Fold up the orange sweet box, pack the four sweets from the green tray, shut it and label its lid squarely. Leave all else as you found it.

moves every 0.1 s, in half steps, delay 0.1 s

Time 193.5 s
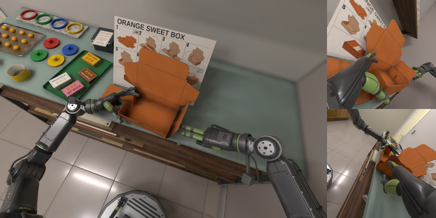C563 R547645288487599507412486545061t524576601i526643597m505660593r491538559l479538554e589602203 L470648326587512452451520415096t506508623i527357597m511374622r490463559l479462554e383661263

Rm509499500 L501510498
Rm500497505 L501512498t503498501
Rm488497505
Rm486498504
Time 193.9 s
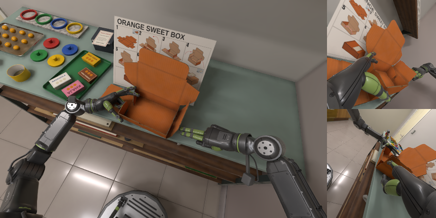C563 R547645288487599507412486545060t524576601i527643597m513658595r491538559l479538554e589602203 L470647326587512452451519415096t510506624i527357597m509375623r490463559l479462554e382660263

Rm486497504 Lt501500500
Rm487494505
Rm492497502
Rm501500499
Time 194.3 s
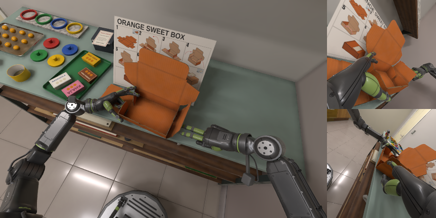C563 R547645287487599507412486545057t524576601i526643597m495652602r491538559l479538554e589602203 L470647326587512452451519415096t511505624i527357597m509375623r490463559l479462554e382660263

Rm512501499
Rm513502499 L501512498
Rm514501499 L501510498
Rm513501498 L503508499
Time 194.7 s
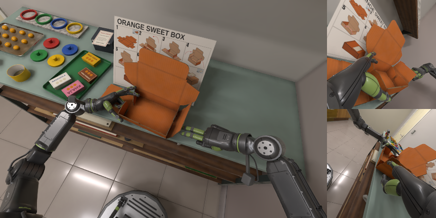C563 R547645288487599507412486545057t524576601i526643597m505653602r491538559l479538554e589602203 L470647326587512452451518415096t511506624i527357597m509376623r490463559l479462554e382660263

Rm509501498 L503508499
Rm500501500 L503506499
Rm489500501 L503504499t500499500
Rm486500501 Lt500498500
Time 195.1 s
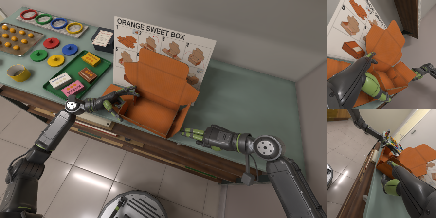C563 R547645288487599506412486545058t524576601i527643597m513654601r491538559l479538554e589602203 L470646326587512452450518415096t510506624i527357597m506377624r490463559l479462554e382659263

Rm486499501
Rm487499499
Rm492504493 L501508498
Rm501505493
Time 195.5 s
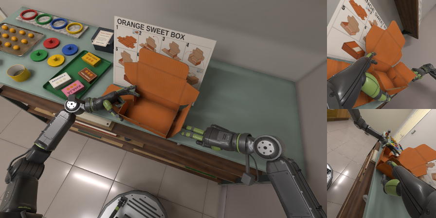C563 R547645288487599507412486545057t524576601i526643597m495652603r491538559l479538554e589602203 L470646326587512452450517415096t510505624i527357597m505378624r490463559l479462554e382659264

Rm513505493
Rm514502497
Rm514499502
Rm513495506
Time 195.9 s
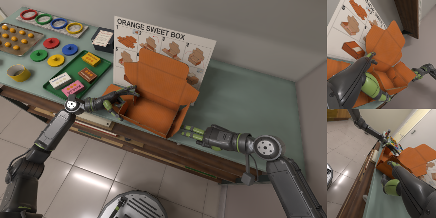C563 R547645288487599506412486545059t524576601i526643597m506656597r491538559l479538554e589602203 L470646326587512452450517415096t510505624i527357597m505378624r490463559l479462554e382659264

Rm507495507 L501506498495502503500
Rm498495507 L503504499497502501500
Rm487496506 L503504499499500502500
Rm487498502 L502502501499500502500
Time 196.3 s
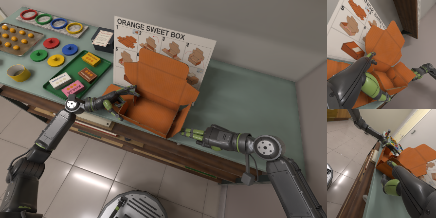C563 R547645288487599506412486545056t524576601i527643597m512650606r491538559l479538554e589602203 L470646326587512451450519415096t510505624i527357597m504378624r490463559l479462554e382659264

Rm486505493 L502502501498500499500
Rm488504493 L503502499498500499500
Rm494504493 L501502498t498499500
R501498498m503505493 Lt496498500
